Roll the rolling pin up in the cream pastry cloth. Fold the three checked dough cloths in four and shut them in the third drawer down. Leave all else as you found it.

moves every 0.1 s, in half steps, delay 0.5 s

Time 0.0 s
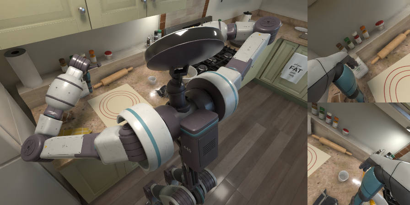C545 R526661522499600500441499580119t521486652i530630654m506630655e650578471 L393674462500600499560499420119t521513652i530370654m506370654e379670342

hold
R492500498t500503501i500497501m500496500
R478500498501498502500t500507501i500493501m500493500
R461502497505498504500t500510501i500490501m500490500
R447504496507498505500t500511500i500489500m500489500
R435504495508496507500t500510500i500490500m500489500
R426504496509494508500t500510500i500490500m500489500
R425508497509494508500t500511500i500490500m500489500
R425510497509496508500t500502500i500501500m500499500
R426510498509496508500t500511500i500496500m500497500
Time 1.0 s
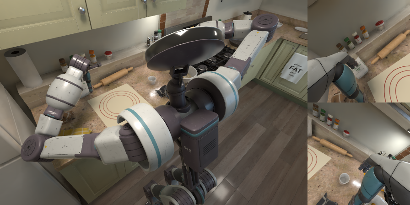C545 R521661522497600502440497580106t521495653i530620655m506622654e647575473 L393674462500600499560499420119t521513652i530370654m506370654e379670342

R426510498510496510500t500501500i500499500m500498500
R427512500510494510500t500504500m500495500
R428514502510494510500t500501500i500496500m500495500
R429514504510496510500
R429516504509496511500t500502500i500499500m500499500
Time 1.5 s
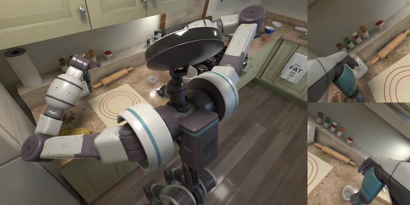C545 R500663521491599511437486577081t522508653i530610655m506610655e627568483 L393674462500600499560499420119t521513652i530370654m506370654e379670342

R430516505508496509500t501515499i500493499m500495499
R431516507509494508500t500501500i500499500m500499500
R433516508510494510500t500498500
R434518510510496510500m500502500
R437522510509496508500
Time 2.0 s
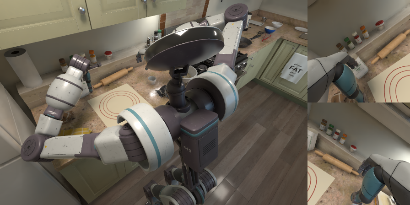C545 R480666522483597519436475572070t522513653i530604655m506603655e611571492 L393674462500600499560499420119t521513652i530370654m506370654e379670342

R435524511507496508500m500501500
R435528511507496508500t500499500
R435532511508498509500
R436536513508498509500e455568530
R437540515508496509500e459578530
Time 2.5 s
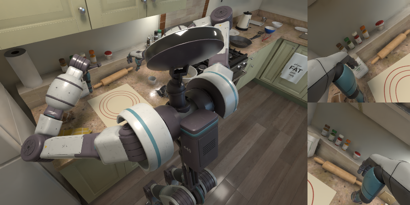C545 R462671525476594525435465567068t522514653i530603655m506602654e595577500 L393674462500600499560499420119t521513652i530370654m506370654e379670342

R441544517507496508500
R441544517507496508500
R443544516507496508500
R449542515507498508500
R460534514507498508500
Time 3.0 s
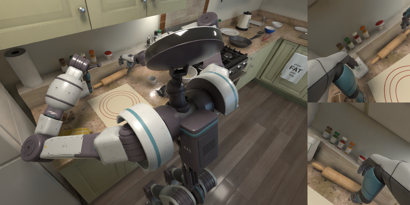C545 R445679528469590530435457563069t521513653i530603655m506603654e581589506 L393674462500600499560499420119t521513652i530370654m506370654e379670342

R470526512506498506500
R484516509
R493506504
hold
hold
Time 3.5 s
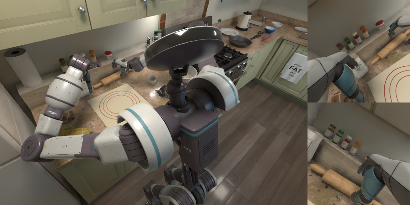C545 R431690532463587533436450559069t521513653i530603655m506603654e569602510 L393674462500600499560499420119t521513652i530370654m506370654e379670342

hold
R499502503
R498506504
R498510504501500502500
R496510505
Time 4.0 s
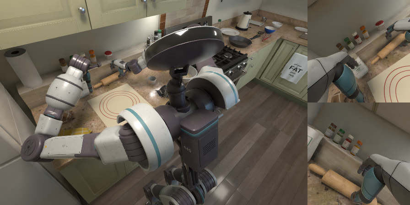C545 R429692533462586534436449558069t521513653i530603655m506603654e567604510 L393674462500600499560499420119t521513652i530370654m506370654e379670342

R497510506
R497510506503500501500
R498512504
R498512504
R496510505
R498510505501500502500
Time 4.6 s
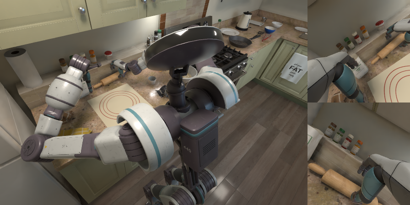C545 R428693534461585535437448558069t521513653i530603655m506603654e566606510 L393674462500600499560499420119t521513652i530370654m506370654e379670342

R498510504
R498512504
R496510505501500502500
R498512504
R498512504
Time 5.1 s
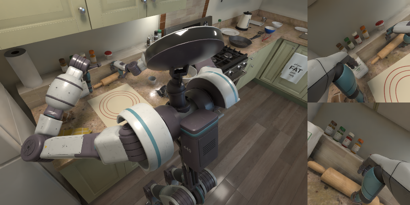C545 R427696535461585536437447557069t521513653i530603655m506603654e565609511 L393674462500600499560499420119t521513652i530370654m506370654e379670342

R498512504
R498510504501500502500
R498512504
R499512503
R498512501
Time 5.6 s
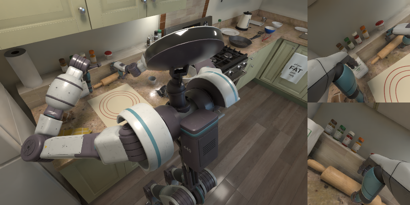C545 R426699537460584536438446557069t521513653i530603655m506603654e564612511 L393674462500600499560499420119t521513652i530370654m506370654e379670342

R498512501
R498512504503500501500
R498510504
R499510503
R499510503
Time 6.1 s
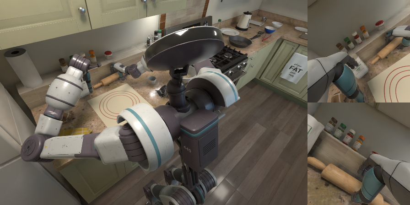C545 R426702538460584537438445556069t521513653i530603655m506603654e564615511 L393674462500600499560499420119t521513652i530370654m506370654e379670342

R498512501
R498512501501500502500
R499512503
R499512503
R498506501
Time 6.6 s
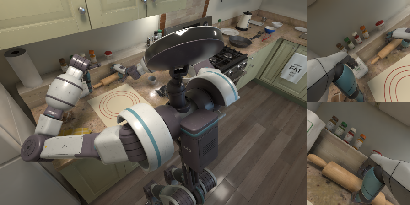C545 R425705538459583538438445556069t521513653i530603655m506603654e563617511 L393674462500600499560499420119t521513652i530370654m506370654e379670342

hold
hold
hold
Rt500503500i500498500m500497500
Rt500506500i500494500m500494500
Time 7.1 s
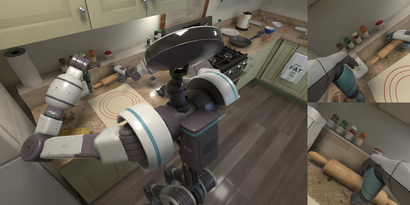C545 R425707539459583538439444556069t521513653i530603655m506603654e562619511 L393674462500600499560499420119t521513652i530370654m506370654e379670342

Rt500509500i500491500m500491500
Rt500511500i500489500m500489500
Rt500510500i500501500m500501500
Rt500502499i500497499m500500499
Rt501510498i500491498m500497499
Rt502520495i500481497m500491498
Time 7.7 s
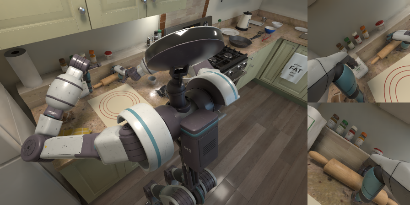C545 R425708539459583538439444556059t521519653i530598655m506598654e562620511 L393674462500600499560499420119t521513652i530370654m506370654e379670342

Rt502525494i500480496m500490498
Rt502527493i500477496m500488498
Ri500477495m500487498
Rt502522494i500480496m500489498
Rt501518496i499484497m500492498
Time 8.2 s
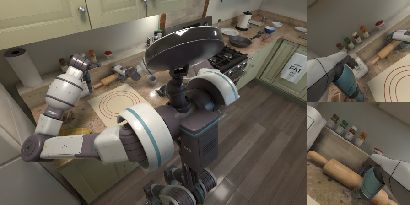C545 R425708539459583538439444556044t522529652i530594654m506594654e562620511 L393674462500600499560499420119t521513652i530370654m506370654e379670342

Rt501513497i499488498m500494499
Rt501508499i500491499m500495499
Rt500504499i500494499m501497499
R501508502t500503499
Ri500494499
hold
Rt500504500m500497500
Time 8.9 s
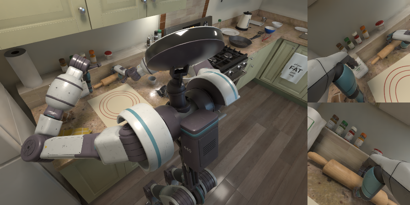C545 R425707539458582538439443555043t521529653i529592655m505592655e562620511 L393674462500600499560499420119t521513652i530370654m506370654e379670342

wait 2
R503508498
R504508495
R507508492
R509508488t500502500i500496500m500498500
R512510484t500501500
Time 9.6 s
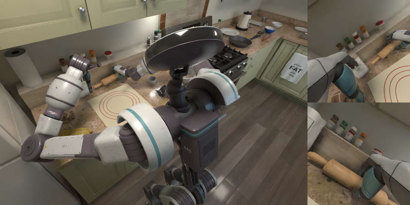C545 R425707539458582538439443555044t522528653i530592654m506593654e562620511 L393674462500600499560499420119t521513652i530370654m506370654e379670342

R512512484i500495500
R511512482m500497499
R511514482i500494499m500496499
R509514483
R505516488
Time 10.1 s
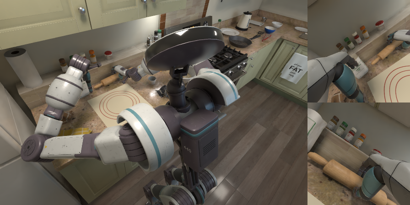C545 R427707537458582539439443555042t522530653i530593655m506593655e564620511 L393674462500600499560499420119t521513652i530370654m506370654e379670342

hold
hold
R497502502500500500500
hold
R498504501
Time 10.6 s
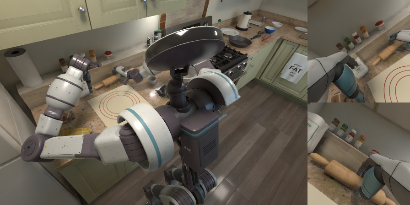C545 R430706533458581540440442555043t522530653i529592654m505594654e566620512 L393674462500600499560499420119t521513652i530370654m506370654e379670342

Rt500502500i500496500m500496500 L500500500
Ri500496500
hold
R501508497
R504508495
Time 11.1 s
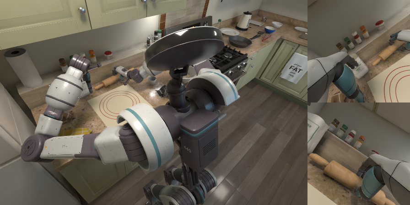C545 R429706534457581540441441555040t522530653i530590654m506591654e566620512 L393674462500600499560499420119t521513652i530370654m506370654e378670342

R508508493
R510508490
R512508489
R512510489
R513510490
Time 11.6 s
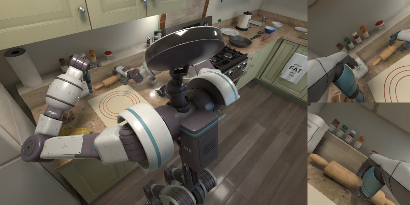C545 R429705533457581540441441555037t522532653i529589655m506591655e567620512 L393674462500600499560499420119t521513652i530370654m506370654e379670342

R513512490
R513512490
R514514488
R512514489t500502499i500495499m500495499
R511516491t500503499m500494499
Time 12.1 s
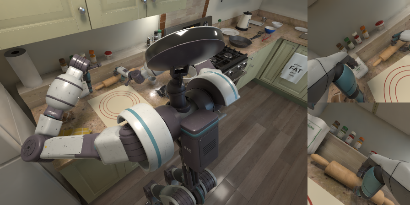C545 R433705531457581541441441555037t522532653i530588654m505591655e569620512 L393674462500600499560499420119t521513652i530370654m506370654e379670342

R509516495t500504499i500495499
R505516497t500504499i500494499
Rt500504499i500494499m500496499
R501516502t499494502i500501501m500499501
hold
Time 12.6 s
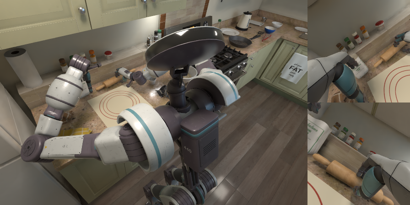C545 R436705528457580541441440554034t522533652i530587654m505589654e572620512 L393674461500600500560499420119t521513652i530370654m506370654e379670342

hold
R498512504494500494500t500496500i501500500m501500501
R497508506493500492500t500494500i501503500m501503501
R496506509490500490500t501492500i501507500m501507501
R494502510489500488500t500489500i500510500m500510500
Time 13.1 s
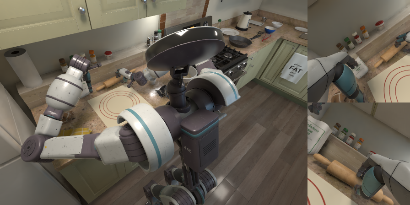C545 R437706527456580541441440554035t521532653i529588655m505588654e573621512 L393674461500600499560499420119t521513652i530370654m506370654e379670342

R492498514488498486500t500489500i499510500m500514500
R492492514487498485500t500489500i499509500m500513499
R491486512485500486500
R490482510488500486500m500500499
R490484510488500486500m499496500
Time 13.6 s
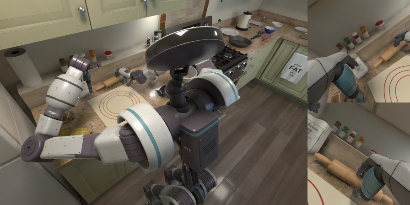C545 R436705528461584537438446557053t521523653i531595655m506597655e571617512 L393674462500600499560499420119t521513652i530370654m506370654e379670342

R489486509488500486500
R489486509489502488500
R491488508491500489500
R491490508492500491500e483480494
R493492504493500492500e495496498
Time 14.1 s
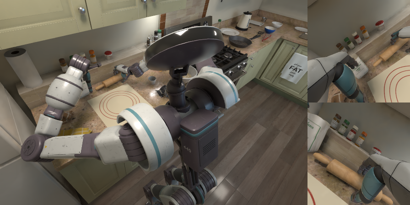C545 R434703530470591527432459561073t521512653i530604655m506608654e568608511 L393674462500600499560499420119t521513652i530370654m506370654e379670342

Re500500500
hold
hold
hold
hold
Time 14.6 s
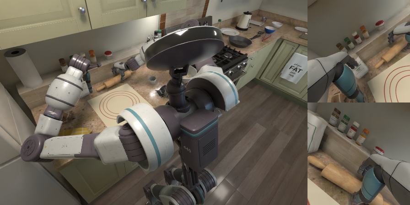C545 R432700532480596519429473565072t521511653i530604655m505605654e561598508 L393674462500600499560499420119t521513652i530370654m506370654e379670342

hold
hold
R500502500
R498506501
R498510501499500498500e499512503
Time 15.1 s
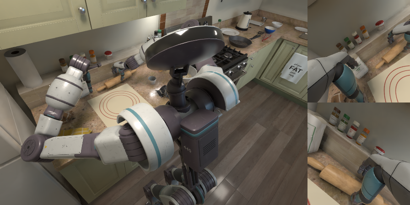C545 R432700532480596518429473565072t521511653i530604655m505605654e561598508 L393674462500600499560499420119t521513652i530370654m506370654e379670342

R499512503
R501514502499500498500
R499512503499500498500e497512502
R498512501e499514503
R498512501497500499500e499514503
R500512500496500498500e499514503
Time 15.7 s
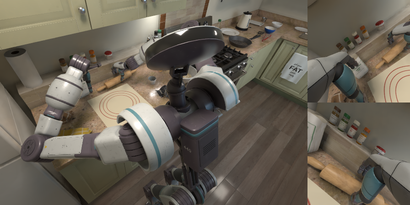C545 R432702532481597518429474565072t521511653i530604655m505605654e561599509 L393674462500600499560499420119t521513652i530370654m506370654e379670342

R499512503
R499510503499502498500
R498512501
R500512500499500498500e499516503
R500512500e499516503
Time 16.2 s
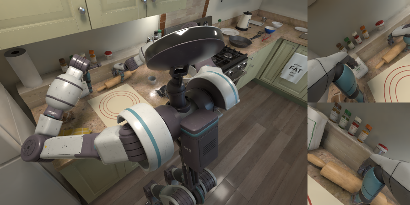C545 R431705532482597516428476565072t521511653i530604655m505605654e561602509 L393674462500600499560499420119t521513652i530370654m506370654e379670342

R499512503499500498500e497514502
R498512501497500499500e494512501
R498512501496500498500e497514502
R498510501e501512502
R498510501499500498500e501512502
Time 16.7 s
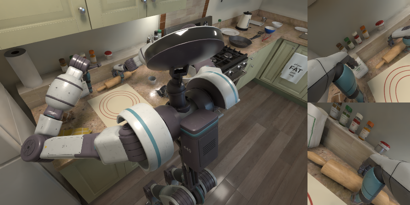C545 R431708533484598515428478566072t521511653i530604655m505605654e560605510 L393674462500600499560499420119t521513652i530370654m506370654e379670342

R501508502
hold
hold
hold
Ri500501500
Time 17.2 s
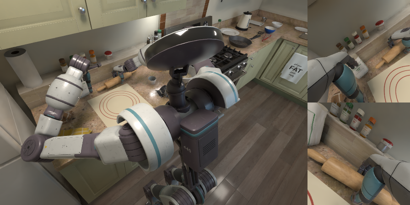C545 R431711533486598513428480567072t521511653i530604655m505605654e559608510 L393674462500600499560499420119t521513652i530370654m506370654e379670342

Rt500503500i500497500m500496500
Rt500507500i500494500m500493500
Rt500510500i500490500m500490500
Rt500511500i500489500m500489500
Rt500510500i500489500m500489500
Rt500499500i500494500m500495500
Rt500505499i500495499m500499499
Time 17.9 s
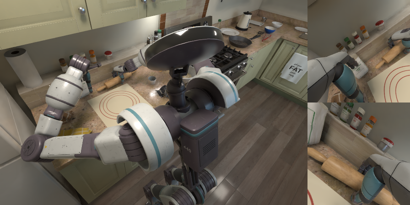C545 R431711533486598513428481567071t521512653i530604655m505604654e560609510 L393674462500600499560499420119t521513652i530370654m506370654e379670342

Rt501520496i500487497m501495498
Rt503534492i500480495m501491497
Rt503535491i500478494m501490497
Rt503537491i500475494m500487497
hold
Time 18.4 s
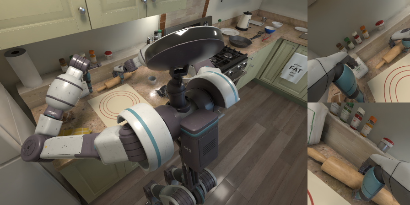C545 R431711533486598513428480567051t521519654i530591655m505591655e560609510 L393674462500600499560499420119t521513652i530370654m506370654e379670342

Ri499475493
Rt503536491m500488497
Rt503534491i499477494m500489497
Rt503533492i500478494 L500500500
Rt503532492i500479494m501490497
hold
Ri500480495
Ri500479495
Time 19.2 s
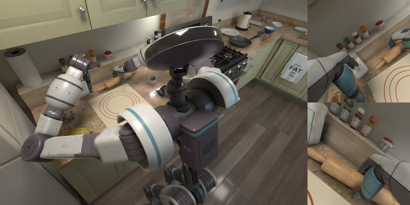C545 R431711533486598513428481567047t522522653i530589655m506590654e560609510 L393674462500600499560499420119t521513652i530370654m506370654e379670342

hold
hold
R499498498
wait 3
R501490497
R501482497
R502470499
R502466496
R505458493
R507456492499502498500
R509458488499504498500
R508464482499504498500
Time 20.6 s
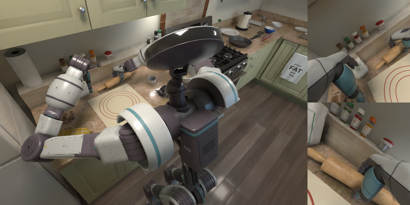C545 R431710533486598513428481567048t522522653i530589655m506590654e560607510 L393674462500600499560499420119t521513652i530370654m506370654e379670342

R509466479499504498500
R509468479499504498500
R510476481
R507484484499502498500
R504490491
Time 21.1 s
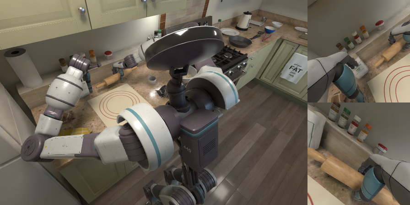C545 R433700531486598513429481568048t522522653i530589655m506590654e562600509 L393674462500600499560499420119t521513652i530370654m506370654e379670342

hold
hold
hold
B499500500
B491500500
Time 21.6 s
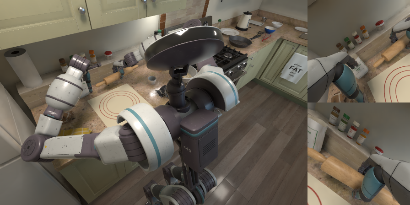C545 R435694526488598513431482570048t522522653i530589655m506590654e564596508 L393674462500600499560499420119t521513652i530370654m506370654e379670342

B477500500
B461500500
B449500501
B443500501
B443500501
B449500500
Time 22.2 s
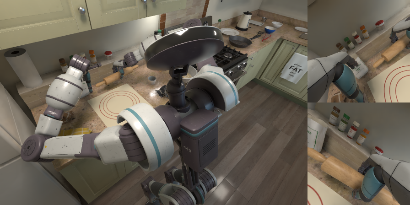C545 R435695526488598513431483570048t522522653i530590655m506590654e564596507 L393675462500600499560499420119t521513652i530370654m506370654e379670341

B461500500
B477500500
hold
hold
hold
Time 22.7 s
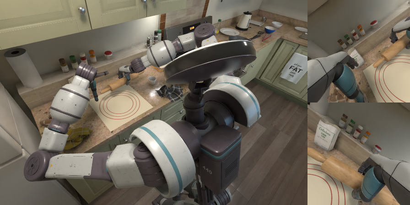C545 R452693502488598513430482569048t522522653i530589655m506590654e582596483 L411673437500600500560500420119t521513652i530370654m506370654e397670317

hold
hold
hold
hold
hold
